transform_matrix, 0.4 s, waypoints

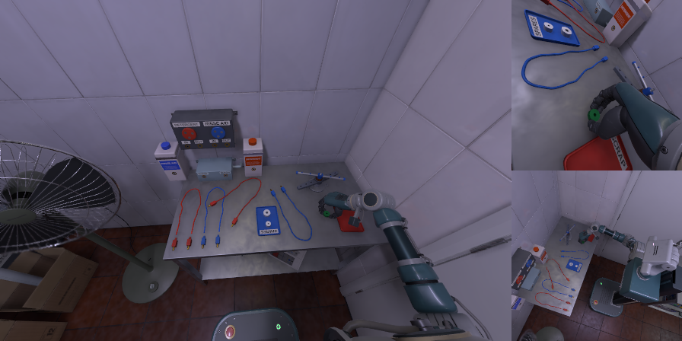R 466 -338 16, 0 0 -100, 77 64 0, 19, tips 15 29 124, 24 63 125, 6 63 125, -10 43 56, -22 42 51. Base. Camera 130 -10 679, 67 -5 -74, -8 -100 0
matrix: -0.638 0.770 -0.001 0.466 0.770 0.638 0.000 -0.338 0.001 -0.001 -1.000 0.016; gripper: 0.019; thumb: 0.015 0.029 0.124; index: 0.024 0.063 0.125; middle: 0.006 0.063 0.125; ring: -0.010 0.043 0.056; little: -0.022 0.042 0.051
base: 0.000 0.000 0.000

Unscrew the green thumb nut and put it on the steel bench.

matrix: -0.645 0.764 -0.002 0.466 0.764 0.645 0.002 -0.338 0.003 -0.001 -1.000 0.015; gripper: 0.020; thumb: 0.015 0.028 0.124; index: 0.024 0.065 0.125; middle: 0.006 0.064 0.125; little: -0.021 0.041 0.051
